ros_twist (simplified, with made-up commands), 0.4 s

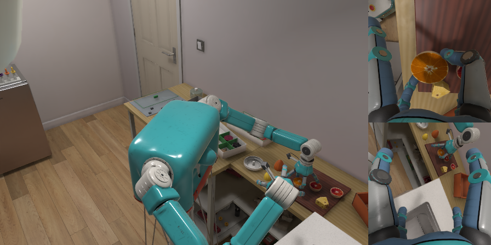R 426 -96 410, -5 77 -64, 100 3 -4, 126, tips 0 -73 123, 72 0 123, 0 72 123, -72 0 123. L 499 313 102, -7 3 -100, -33 94 5, 50, tips 0 31 123, 86 0 117, 0 -33 123, -88 0 115. Base. Camera 443 -915 1172, -34 77 -54, 92 39 -3

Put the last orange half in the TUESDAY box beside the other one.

right_twist: {linear: {x: 0.000, y: 0.000, z: 0.000}, angular: {x: 0.00, y: 0.00, z: 0.00}}
right_gripper: {position: 0.126}
right_thumb: {thumb_x: 0.000, thumb_y: 0.000, thumb_z: 0.000}
right_index: {index_x: 0.000, index_y: 0.000, index_z: 0.000}
right_middle: {middle_x: 0.000, middle_y: 0.000, middle_z: 0.000}
right_ring: {ring_x: 0.000, ring_y: 0.000, ring_z: 0.000}
left_twist: {linear: {x: -0.084, y: 0.178, z: 0.055}, angular: {x: 0.23, y: -0.31, z: 0.90}}
left_gripper: {position: 0.035}
left_thumb: {thumb_x: 0.000, thumb_y: 0.000, thumb_z: 0.000}
left_index: {index_x: 0.000, index_y: 0.000, index_z: 0.000}
left_middle: {middle_x: 0.000, middle_y: 0.000, middle_z: 0.000}
left_ring: {ring_x: 0.000, ring_y: 0.000, ring_z: 0.000}
cmd_vel: {linear: {x: 0.000, y: 0.000}, angular: {z: 0.000}}
